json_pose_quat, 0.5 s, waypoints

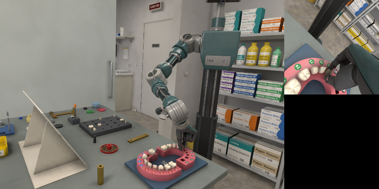R 463 -93 55, 1 1 -100, -94 35 -1, 2, tips 16 34 124, 16 57 126, 7 45 63, -10 43 56, -22 41 51. Base. Camera 1257 -6 459, -92 -34 -21, -36 93 4
{"arm": {"position": [0.463, -0.093, 0.055], "rotation": [0.006, -0.570, 0.822, 0.000], "gripper": 0.002, "thumb": [0.016, 0.034, 0.124], "index": [0.016, 0.057, 0.126], "middle": [0.007, 0.045, 0.063], "ring": [-0.010, 0.043, 0.056], "little": [-0.022, 0.041, 0.051]}, "base": [0.000, 0.000, 0.000]}

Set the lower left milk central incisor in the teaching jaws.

{"arm": {"position": [0.463, -0.094, 0.056], "gripper": 0.004, "thumb": [0.016, 0.033, 0.124], "index": [0.015, 0.059, 0.126], "little": [-0.021, 0.041, 0.052]}}
